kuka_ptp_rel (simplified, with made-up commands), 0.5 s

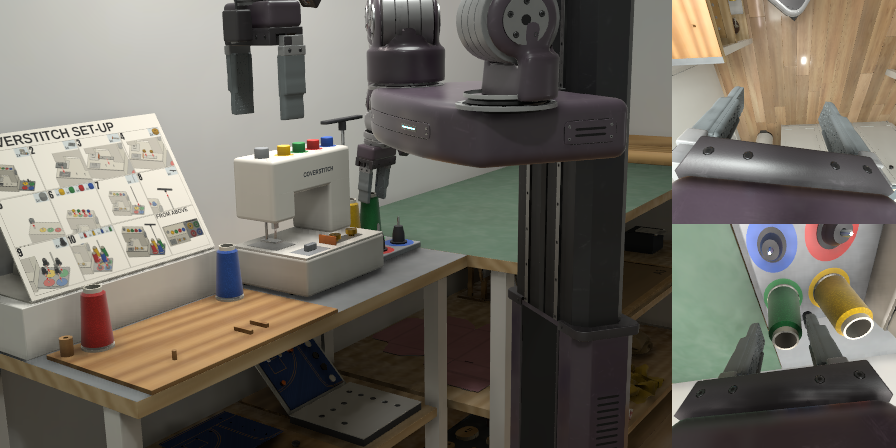R joints 104 84 -2 58 11 36 -59, -46 -722 125, 9 -11 -99, 81 59 0, 53. L joints -1 13 -2 125 0 44 25, 373 180 433, 0 0 -100, -40 92 0, 94. Torso joints 942. Base. Camera 582 1254 537, -26 -94 -23, -96 27 -3

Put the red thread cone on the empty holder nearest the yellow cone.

R: PTP_REL {A1 0.65, A2 -17.28, A3 7.27, A4 21.43, A5 3.79, A6 -10.70, A7 -5.10}
R: GRIP(58.4)
